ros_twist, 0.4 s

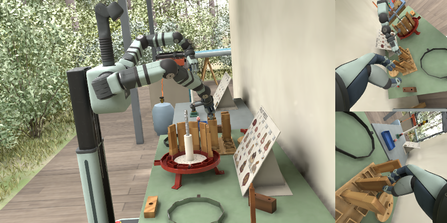R 557 106 168, 26 0 -97, 1 100 0, 10, tips 13 28 105, 20 51 105, 5 50 106, -8 34 55. L 475 353 386, 0 1 -100, -37 93 1, 30, tips 12 -18 104, 20 -60 105, 6 -61 105, -8 -34 55. Base. Camera 466 -1730 686, -8 97 -24, 99 5 -10

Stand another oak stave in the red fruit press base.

right_twist: {linear: {x: 0.000, y: 0.000, z: 0.000}, angular: {x: 0.00, y: 0.00, z: 0.00}}
right_gripper: {position: 0.000}
right_thumb: {thumb_x: 0.002, thumb_y: 0.023, thumb_z: -0.009}
right_index: {index_x: -0.002, index_y: -0.007, index_z: -0.004}
right_middle: {middle_x: 0.000, middle_y: -0.008, middle_z: -0.006}
right_ring: {ring_x: 0.000, ring_y: 0.000, ring_z: 0.000}
left_twist: {linear: {x: 0.000, y: 0.000, z: 0.000}, angular: {x: 0.00, y: 0.00, z: 0.00}}
left_gripper: {position: 0.030}
left_thumb: {thumb_x: 0.000, thumb_y: 0.000, thumb_z: 0.000}
left_index: {index_x: 0.000, index_y: 0.000, index_z: 0.000}
left_middle: {middle_x: 0.000, middle_y: 0.000, middle_z: 0.000}
left_ring: {ring_x: 0.000, ring_y: 0.000, ring_z: 0.000}
cmd_vel: {linear: {x: 0.000, y: 0.000}, angular: {z: 0.000}}
